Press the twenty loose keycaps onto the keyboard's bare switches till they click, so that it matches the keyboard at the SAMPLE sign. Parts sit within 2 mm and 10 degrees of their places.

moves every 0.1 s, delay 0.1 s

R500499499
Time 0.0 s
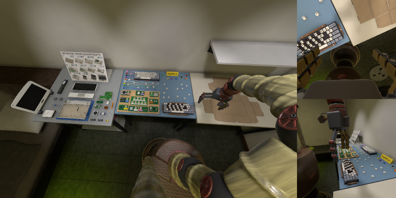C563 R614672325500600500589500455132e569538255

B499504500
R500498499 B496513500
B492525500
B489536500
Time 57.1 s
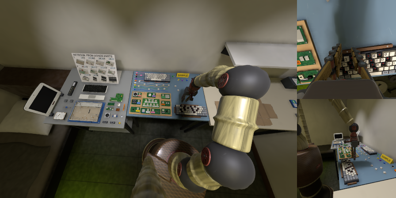C563 R592713363500600499598500481026e573565296

R530498545501507500500
R528498542501507499500
R524500537501506499500
R520503530501506500500
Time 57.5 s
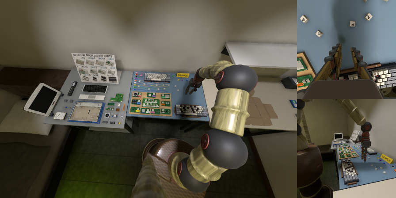C564 R604713382500600499596500471026e579575306

R516507524501506500500
R511511516501505499500
R507513510501504499500
R504511504501503500500
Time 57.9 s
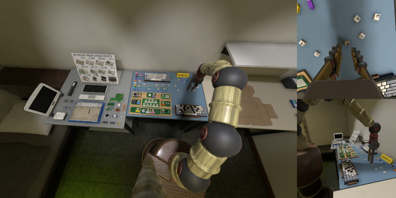C564 R609717389500600499593500464026e582584311

R502507501501502500500
R500503499
hold
hold
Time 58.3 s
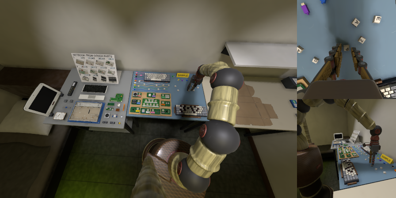C564 R609721390500600500593500462026e582585312

hold
R501502499
R501505499
R501507499
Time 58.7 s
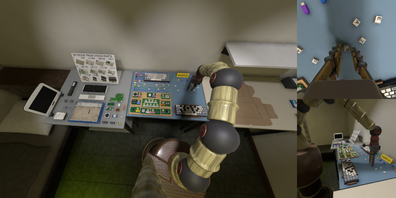C564 R609722391500600500593500462026e583586313

R500507499501500500485
R500505498
R500502498
hold
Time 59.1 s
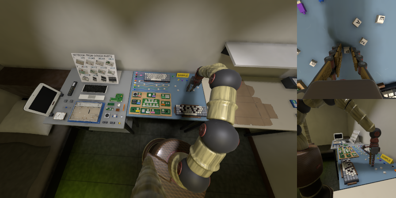C564 R609725391500600500593500462026e583588313

hold
hold
hold
hold
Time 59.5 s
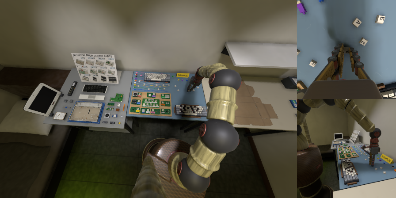C564 R609725391500600500593500462015e583588313

hold
R500492498500500500495
R500486498500501500500
R501482498500506500500
R501483497500512500500
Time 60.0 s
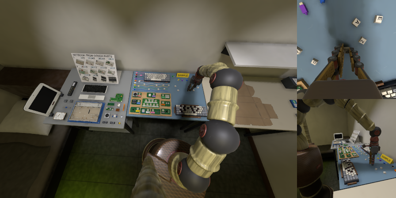C564 R609721390500600500591500459015e582585312

R502481493500520500500
R502479488499528500500
R503481482500534501500
R505487476500537501500
